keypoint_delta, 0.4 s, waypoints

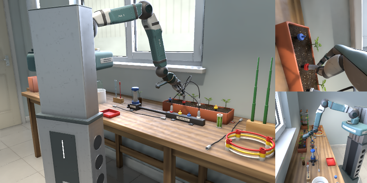R 290 328 1326, 57 81 -16, 39 -9 92, 0, tips 16 37 124, 17 56 125, 6 44 71. Base. Camera 459, -1 22 98, 100 2 0

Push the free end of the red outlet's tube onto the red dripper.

R500501500498500496501499504t502523490i503477489m500500495 B500500500
